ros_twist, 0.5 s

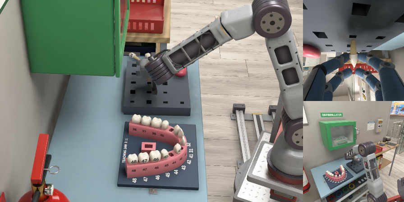R 290 -569 92, -72 -47 -52, 54 -84 1, 14, tips 18 -15 147, 18 16 146, -18 11 145, -18 -11 145. Base. Camera 1702 52 1100, -73 -31 -60, -41 91 3

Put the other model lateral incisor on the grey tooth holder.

twist: {linear: {x: 0.017, y: 0.010, z: -0.026}, angular: {x: -0.01, y: 0.02, z: 0.01}}
gripper: {position: 0.000}
thumb: {thumb_x: 0.000, thumb_y: 0.000, thumb_z: 0.000}
index: {index_x: 0.000, index_y: 0.000, index_z: 0.000}
middle: {middle_x: 0.000, middle_y: 0.000, middle_z: 0.000}
ring: {ring_x: 0.000, ring_y: 0.000, ring_z: 0.000}
cmd_vel: {linear: {x: 0.000, y: 0.000}, angular: {z: 0.000}}
